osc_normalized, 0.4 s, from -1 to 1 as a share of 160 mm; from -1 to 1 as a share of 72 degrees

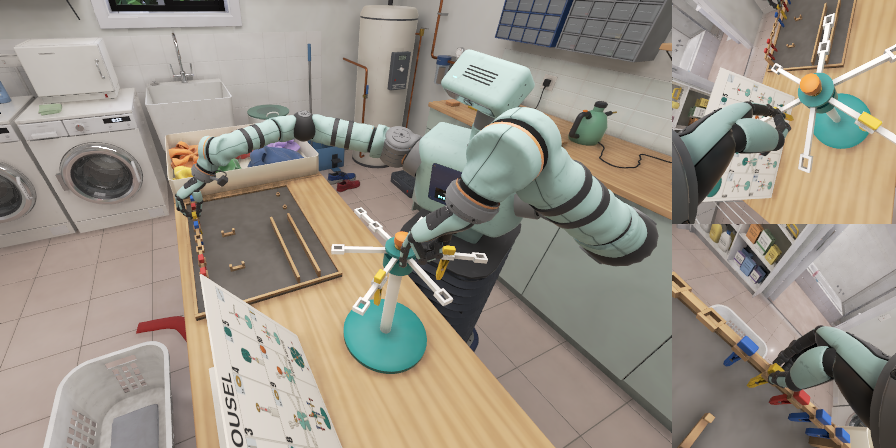R 624 -572 99, -1 0 -100, 90 -43 0, 7, tips 12 30 105, 18 49 106, 3 50 105. L 564 124 306, -15 27 -95, -47 83 31, 0, tips 28 -65 79, 24 -92 102, 4 -34 54. Base. Camera 935 231 647, -61 -51 -60, -66 75 2

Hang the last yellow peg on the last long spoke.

[-0.003, 0.000, 0.312, 0.000, 0.000, 0.000, 1.00, 0.000, 0.000, 0.000, 0.000, 0.000, 0.000, 0.000, 0.000, 0.000, 0.000, 0.000, 0.000, 0.000, 0.000, 0.000, 1.00, 0.000, 0.000, 0.000, 0.000, 0.000, 0.000, 0.000, 0.000, 0.000, 0.000, 0.000, 0.000]
